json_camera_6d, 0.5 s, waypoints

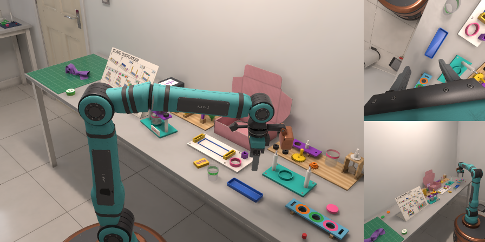R 265 147 1378, 0 86 51, 7 -51 86, 72. Base. Camera 1838, 0 -86 -51
{"arm": {"position": [0.265, 0.147, 1.378], "rotation": [-0.998, -0.039, 0.057, 0.068, -0.513, 0.855], "gripper": 0.072}, "base": [0.000, 0.000, 0.000]}

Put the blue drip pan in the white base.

{"arm": {"position": [0.258, 0.226, 1.496], "rotation": [-0.709, -0.366, 0.604, 0.706, -0.366, 0.606], "gripper": 0.072}, "base": [0.000, 0.000, 0.000]}
